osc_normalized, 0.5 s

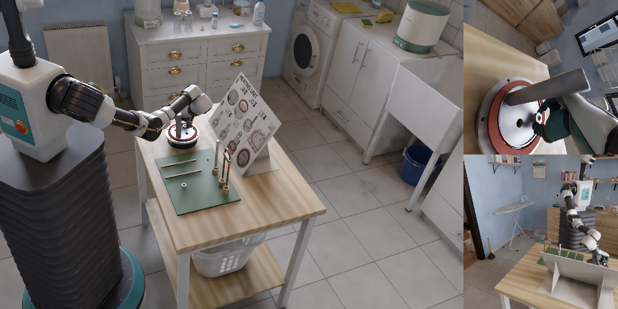R 601 -184 59, 34 4 -94, -7 100 2, 7, tips 15 31 124, 16 63 125, 7 45 63, -10 43 56, -22 42 51. Base. Camera -731 -965 1233, 70 28 -65, 44 -89 9

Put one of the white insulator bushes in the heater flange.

[0.000, 0.000, 0.000, 0.000, 0.000, 0.000, 0.70, -0.008, -0.103, 0.022, -0.017, 0.101, 0.021, 0.000, 0.000, 0.000, 0.000, 0.000, 0.000, 0.000, 0.000, 0.000, 0.000, 0.000, 0.000]
